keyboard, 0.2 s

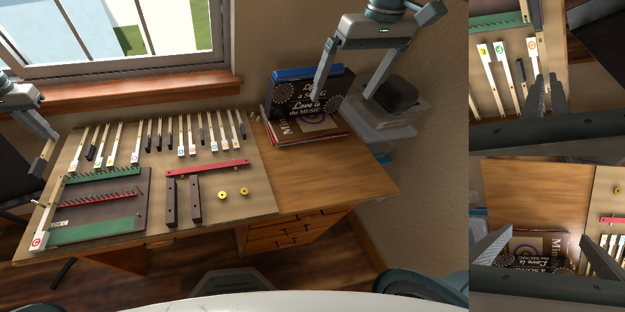R 270 294 421, 0 100 0, -100 0 -8, 128. L -582 450 422, -1 100 1, -98 -1 -20, 12. Base. Camera 576, 0 79 61, 100 0 0

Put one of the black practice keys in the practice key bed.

L> d22 s42 x3
